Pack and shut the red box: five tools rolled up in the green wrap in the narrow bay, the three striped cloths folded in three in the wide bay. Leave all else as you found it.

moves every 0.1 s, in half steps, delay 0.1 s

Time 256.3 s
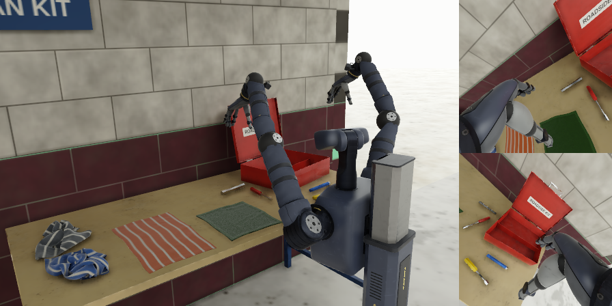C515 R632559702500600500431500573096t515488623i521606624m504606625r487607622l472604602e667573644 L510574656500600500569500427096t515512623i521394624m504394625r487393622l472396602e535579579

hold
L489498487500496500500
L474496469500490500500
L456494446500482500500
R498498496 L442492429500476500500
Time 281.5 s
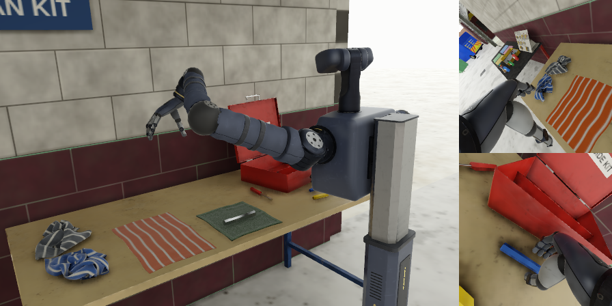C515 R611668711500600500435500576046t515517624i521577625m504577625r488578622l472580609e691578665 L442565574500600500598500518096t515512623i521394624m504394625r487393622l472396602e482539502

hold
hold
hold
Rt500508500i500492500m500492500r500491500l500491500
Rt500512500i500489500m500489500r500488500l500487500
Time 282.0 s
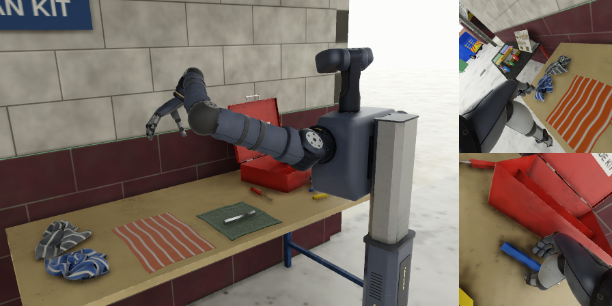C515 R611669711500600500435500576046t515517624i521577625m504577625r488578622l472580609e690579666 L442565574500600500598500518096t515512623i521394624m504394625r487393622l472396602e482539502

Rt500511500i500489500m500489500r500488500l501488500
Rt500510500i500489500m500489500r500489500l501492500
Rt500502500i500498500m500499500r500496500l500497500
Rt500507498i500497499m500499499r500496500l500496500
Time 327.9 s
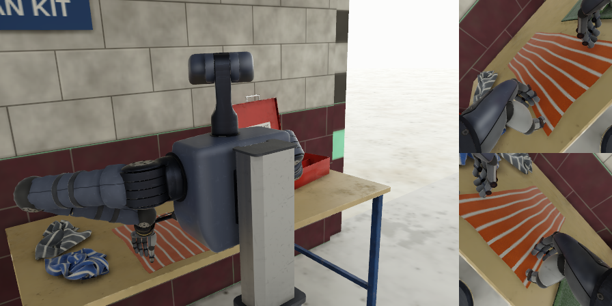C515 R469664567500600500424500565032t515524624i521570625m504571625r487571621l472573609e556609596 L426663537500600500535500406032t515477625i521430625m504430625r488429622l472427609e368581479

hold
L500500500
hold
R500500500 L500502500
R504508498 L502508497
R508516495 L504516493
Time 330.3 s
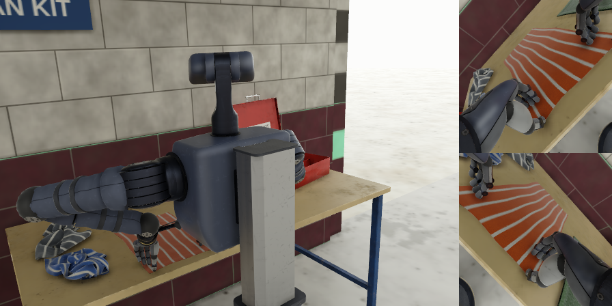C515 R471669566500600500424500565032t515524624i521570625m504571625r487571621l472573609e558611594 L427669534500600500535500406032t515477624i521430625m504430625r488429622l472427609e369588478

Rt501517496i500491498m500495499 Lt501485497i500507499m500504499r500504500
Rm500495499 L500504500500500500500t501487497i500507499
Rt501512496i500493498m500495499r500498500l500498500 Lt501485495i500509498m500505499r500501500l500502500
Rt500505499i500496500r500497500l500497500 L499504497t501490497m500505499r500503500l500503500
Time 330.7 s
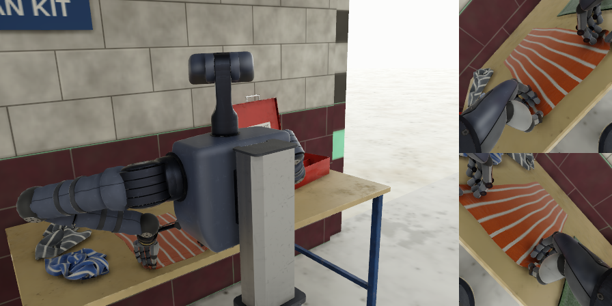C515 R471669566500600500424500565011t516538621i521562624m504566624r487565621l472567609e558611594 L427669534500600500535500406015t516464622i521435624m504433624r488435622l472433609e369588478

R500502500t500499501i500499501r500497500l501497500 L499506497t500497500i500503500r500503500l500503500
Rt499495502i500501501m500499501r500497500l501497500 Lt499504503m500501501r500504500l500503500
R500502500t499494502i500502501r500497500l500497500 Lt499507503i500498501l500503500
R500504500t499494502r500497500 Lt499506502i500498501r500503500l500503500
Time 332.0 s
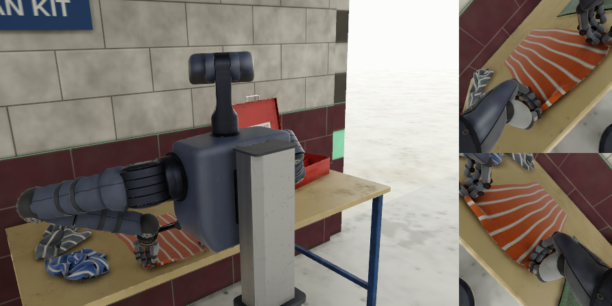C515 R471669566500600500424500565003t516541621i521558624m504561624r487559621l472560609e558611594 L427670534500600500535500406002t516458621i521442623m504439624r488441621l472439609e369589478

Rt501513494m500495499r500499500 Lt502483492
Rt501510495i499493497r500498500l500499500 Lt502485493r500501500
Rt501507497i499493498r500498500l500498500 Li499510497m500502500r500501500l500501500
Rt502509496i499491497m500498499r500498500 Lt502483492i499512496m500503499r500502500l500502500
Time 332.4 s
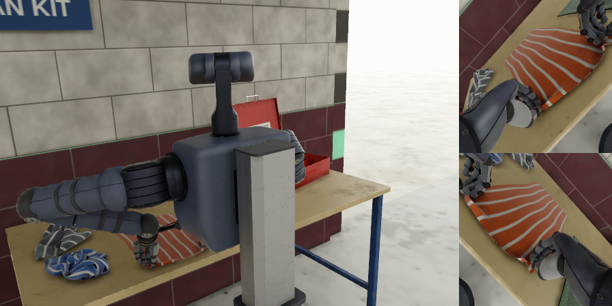C515 R471670566500600500424500565000t515549619i521556624m504556623r487557621l472559609e558611594 L427670534500600500535500406000t516454620i522442624m504442623r488441621l472440609e369589478

R499504502t502510496l501498500 Lt502482491m500504499
Rt503514493i499488495m500497499r500498500 Li499513496
Rt503515493 Lt502482491m500504499r500501500l500501500
Ri499487495m501497499l500499500 Lt502481491i499514495r500501500
Rm501497499 Lm500504499r500502500l500502500
Rt504514493m500496499r500499500l500499500 Lt503480490i498514495
R499502502m500496499l500499500 Li498515495
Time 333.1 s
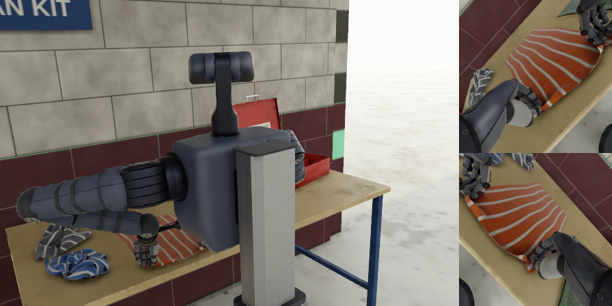C515 R471669565499600500424499565000t514550619i520556624m504554623r487554621l473556609e558611594 L427669534500600500535500406000t516454621i522442624m504444623r488445621l472443609e369588478

Ri500486495 Lm501505498r500501500
Rt504515492l500499500 Li499515494l500501500
Rm500496498r500499500 Lt503479489i499515494r500501500
R500504500t503516492i498486494l500499500
hold
R499498502 L498502499
R498490503m501496498r500499500l500499500 L495492501
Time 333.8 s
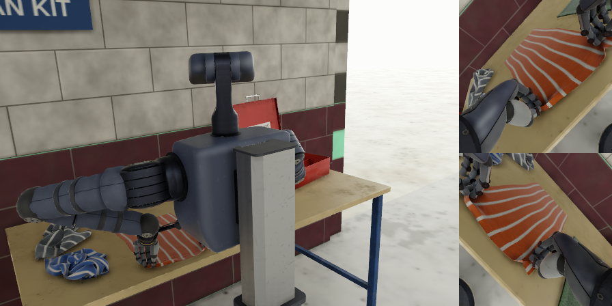C515 R471669566500600500424500565000t514551619i522555625m504553623r487552621l472554609e558611594 L427669534500600500535500406000t515454621i521442625m505445623r488446621l472444609e369588478

R495478509i498485494 L491480507
R494468510 L492470509
R492464509m500495498 L489466510
R493470508t500493505i500496500m500499502r500496500l500496500 L489470510
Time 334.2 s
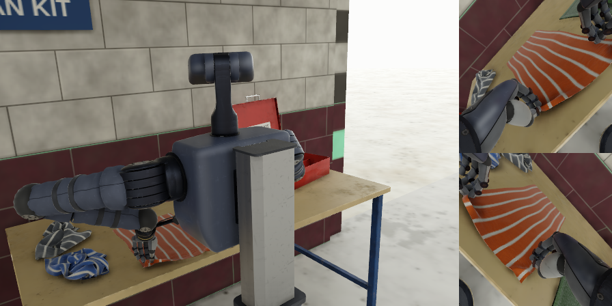C515 R470664567500600500424500565000t515551620i521556625m504553623r487551621l472553609e558609595 L426665535500600500535500406000t515454621i521442625m505445623r488447621l472444609e368586477

R495486504t501492505r500499500l500499500
Ri500494500m500497501l500501500
R500500500t501506498i500492497m500497499r500502500
Ri500492497 L500500500
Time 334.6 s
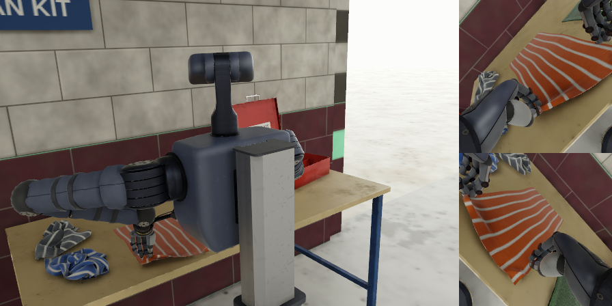C515 R469661568500600500424500565000t515544624i521554627m504552626r487550621l472552609e557608596 L425662537500600500535500406000t515454621i521442625m505445623r488447621l472445609e368583476

Rt501503499i500496498
hold
R499502497502500501500t501498500i499499499m500502500r500503501l500503501
R500504493t500487501i500509500m500507500r500508500l499509501
R500504488503500502500t501483501i500514501m500518501r500519500l500517500
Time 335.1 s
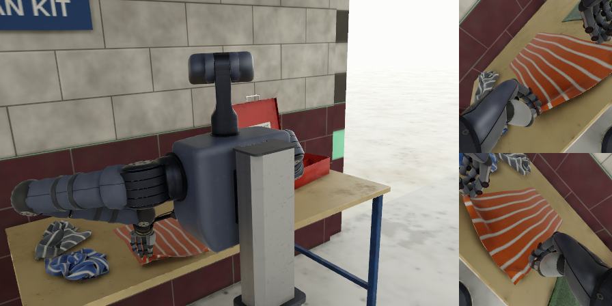C515 R469661568500600501424499565000t515545624i522554626m504552625r487552622l472554609e557608596 L425662537500600500535500406000t515454621i521442625m505445623r488447621l472444609e368583476

R498506487507500504500t500479500i500516500m500515500l501517499
R498506485507500504500i499512499m500512500r501509500
R499504486505500503500m500507500r500506500l501507500
R499504490502500504500t500497500m500504500l500503500
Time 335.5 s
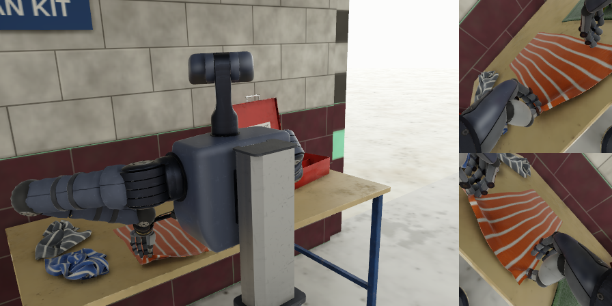C515 R469663565497600504424495565032t515523624i521571626m504569625r488570622l473573609e555611595 L425662537500600500535500406000t515454621i521442625m505445623r488447621l472444609e368583476

R500504493502500504500
R500508496
R500512496
R500516496
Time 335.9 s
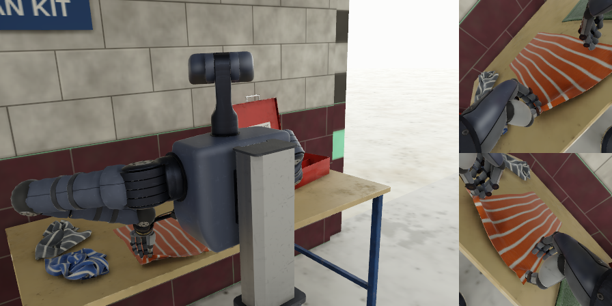C515 R469664564495600506425492565038t515520624i521574625m504573625r487573622l473576609e555613594 L425662537500600500535500406000t515454621i521442625m505445623r488447621l472444609e368583476

R501518498
R501518498
R500518496
R500512496
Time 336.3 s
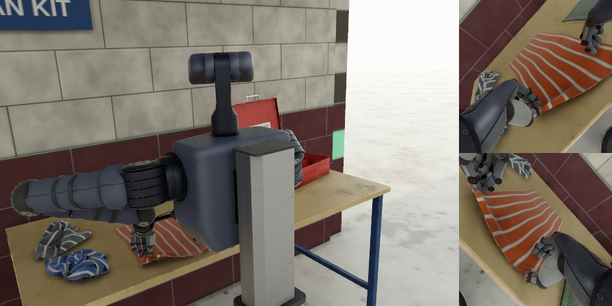C515 R469667563495600506425492565038t515520624i521574625m504573625r487574622l472576609e555614592 L425662537500600500535500406000t515454621i521442625m505445623r488447621l472444609e368583476

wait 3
R500504500
hold
R502506501
Rt501499501
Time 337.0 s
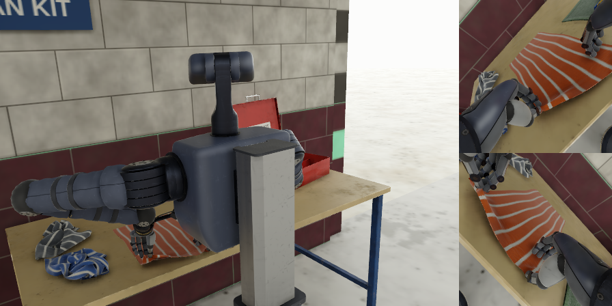C515 R469669563495600506424492565038t514521624i521574625m504573625r487574622l473576609e555615592 L425662537500600500535500406000t515454621i521442625m505445623r488447621l472444609e368583476

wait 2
Rt502499500
Rt501501500i500499500m500498500r500498500l500499500
Rt501503500m500499500r500495500l500495500
R500506500t501500500i501500500m500499500r500498500l500499500
Rt501502500i500499500m500499500r500496500l500496500
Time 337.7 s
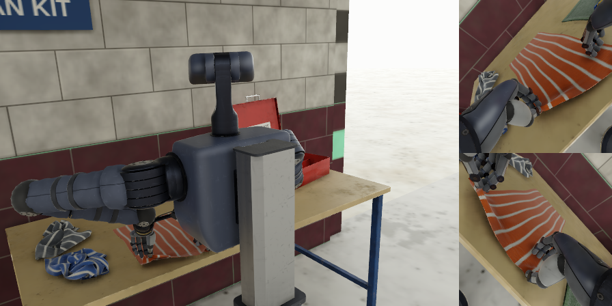C515 R469669563495600506424492565035t515522624i521573625m504572625r487570622l472573609e555615592 L425662537500600500535500406000t515454621i521442625m505445623r488447621l472444609e368583476

Rt501510498i500495499m500497499l500497500
Rt501502500i500496500m500498500r500500499l500499500
Rt501505499m500498500r500498500l500498500
Rt500496501i500502501m500500501r500501500l500501500
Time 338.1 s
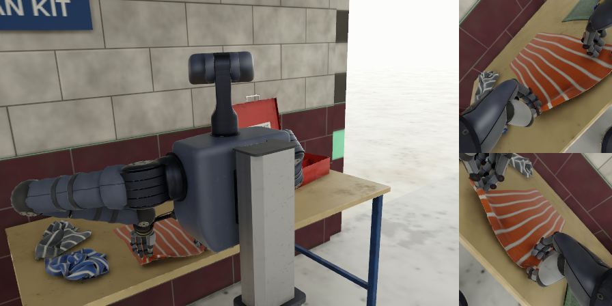C515 R469669563495600506425492565027t515527623i521569625m504570625r487568621l472571609e555615592 L425662537500600500535500406000t515454621i521442625m505445623r488447621l472444609e368583476

Rt500501500i500499500m500499500r500497500l500497500
R502506501t500496501i500499500r500501500l501500500
Rt500500501i500498500m500498500r500496500l500496500
Rt501507499i500495499m500497499r500497500
Rt500497501i500499500m500499500r500499500l500499500
Rt500499500i500499500m500499500r500498500l500498500
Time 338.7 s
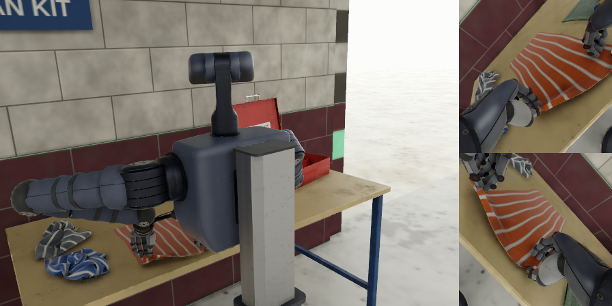C515 R469669563495600506425492565023t515530623i521567625m504567625r487565622l472567609e555615592 L425662537500600500535500406000t515454621i521442625m505445623r488447621l472445609e368583476

R500506500t500504499i500497499m500498499r500498500l500498500
Rt500496501i500501500m500501500r500499500l500499500
R502506501t500503500i500498500m500499500r500499500l500499500
R502506501t501508498i500495499m500498499
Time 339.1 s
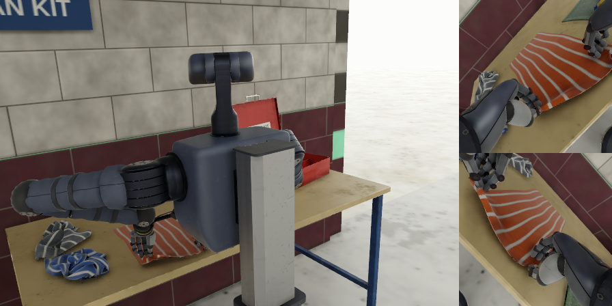C515 R469669563495600506425492565019t515532623i521566625m504567625r487563622l472565609e555615592 L425662537500600500535500406000t515454621i521442625m505445623r488447621l472444609e368583476

Rt501511497i500492498m500496499r500499500l500499500
R500506500t500493502i500503501m500501501r500502500l500502500
R500504500t499490504i500504502m500501502r500501500l500502500
R500506500t499493503m500501501r500498500l500498500
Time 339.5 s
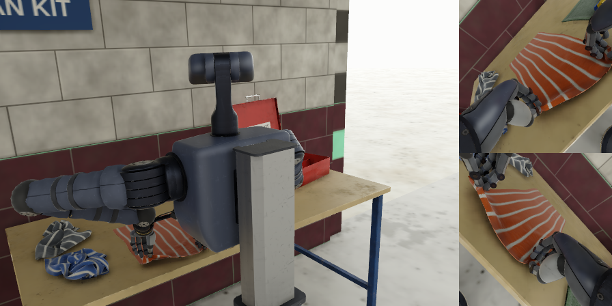C515 R469670563495600506425492565010t516538621i521562624m504565625r487563622l472565609e555616592 L425662537500600500535500406000t515454621i521442625m505445623r488447621l472445609e368583476

Rt500502500i500496499m500498499
Rt501507498i500493498m500496499r500496500l500496500
Rr500498500
R502506501t501508498i500495499m500497499
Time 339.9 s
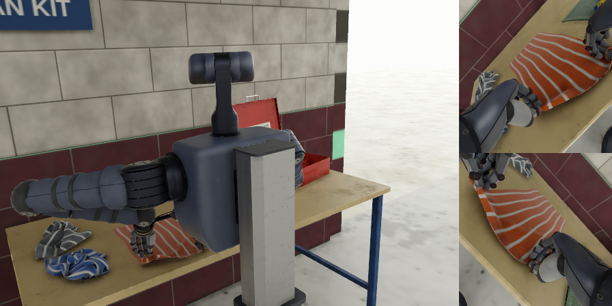C515 R469670563495600506425492565004t516542621i521559624m504562624r487560622l472562609e555616592 L425662537500600500535500406000t515454621i521442625m505445623r488447621l472445609e368583476

Ri500496499m500497499r500499500l500499500
Rt501512495i499492498m500496499r500498500l500499500
R503506499t501513495i499491497m500496499r500498500l501498500
Rt502517492i499488496m500495499r500498500
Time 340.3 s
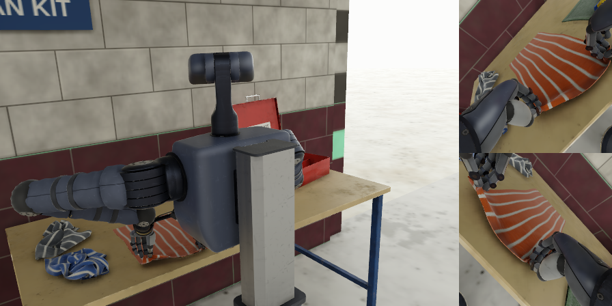C515 R469670563495600507425492565000t516545621i521558624m504559624r487558622l472561609e555616592 L425662537500600500535500406000t515454621i521442625m505445623r488447621l472444609e368583476

R503508499t502518491i500487495m500495498r500498500l500498500
Rt502518491i500486495m501494498r500498500l500498500
Rt502519491
R503508499499500497500 L500500500
R501508498m500494498r500499500l500499500
Rt502519490i498485494m500493497
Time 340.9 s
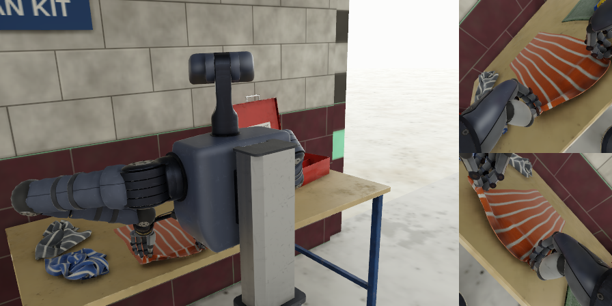C515 R469670563495600507425491565000t517546621i522558624m505559624r487556622l473558609e556616592 L425662537500600500535500406000t515454621i521442625m505445623r488447621l472444609e368583476

R500506500r500499500l500499500
R502506501r500499500
hold
Rm500494498
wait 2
R503500502t503520490l500499500 L498496503
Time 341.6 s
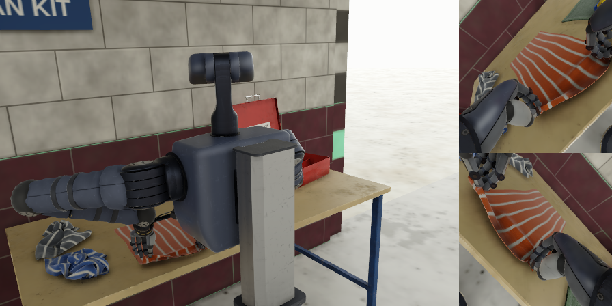C515 R469670563495600507425492565000t516546621i520559624m504557624r487554622l472556609e555616592 L425662537500600500535500406000t515454621i521442625m505445623r488447621l472444609e368583476

R502490504 L497490505
R499476509498500496500i500484494 L495482509
R498466511496500495500m500494497 L493476512
R496464511r500499500 L492474514
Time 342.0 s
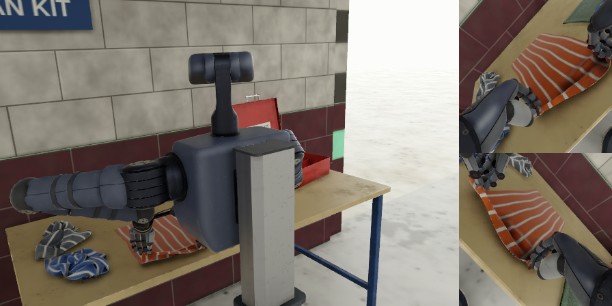C515 R469666564497600505424494565000t516546621i520559625m504557624r487554622l472556609e555614592 L424659538500600500535500406000t515454621i521442625m505445623r488447621l472445609e367581476

R494464515497500498500 L492476514
R493466519m501495498 L491478515
R489470522497500498500 L489478514
R488472523497500498500e494474515 L489478514
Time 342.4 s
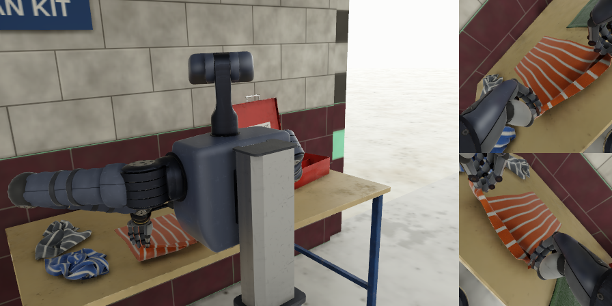C515 R468659567498600503424497565000t516546621i520559625m504556624r487553622l472556609e555610595 L422654541500600500535500406000t515454621i521442625m505445623r488447621l472445609e367577476

R488470523497500498500i500483494e491470515 L488480516
R487472525497500498500e493476512 L487484518
R486474527497500498500 L486486520498500499500e498476503
R485478526497500498500t502521490m500495498l500499500 L485488521495500497500
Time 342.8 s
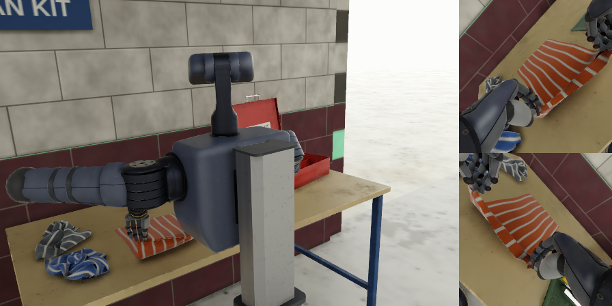C515 R465653573500600500424500565000t516546621i520559625m504556624r487553622l472556609e554605598 L419650545500600499535499406000t515454621i521442625m505445623r488447621l472445609e367574476

R483482529495500497500r500499500 L486488524495500497500
R482486531494500494500t503521489i500483493 L484490523495500497500
R479486532494500494500t503521489i500482493m501494497r500499500l500499500 L484490523496500495500
R481488528493500496500 L485492521496500495500
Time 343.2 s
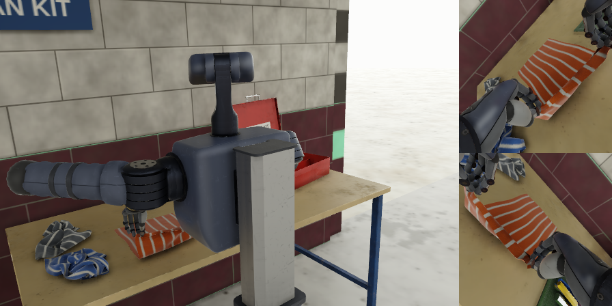C515 R461649579503600496425505565000t516546622i519559625m504556624r487552622l472555609e552601600 L416647550503600495535495406000t515454621i521442625m505445623r488447621l472445609e367569477

R482490526495500497500 L484494519495500497500
R488494521495500497500 L489494514497500498500
R491496515 L494496510498500499500
R495496509 L497498505498500499500
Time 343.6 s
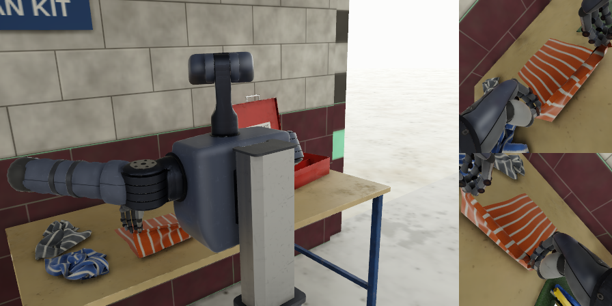C515 R458647584506599492425510565000t516546622i519559625m504556624r487552622l472554609e550599601 L413646553505600492535491407000t515454621i521442625m505445623r488447621l472445609e367567478

L499498502
hold
L500500500
hold
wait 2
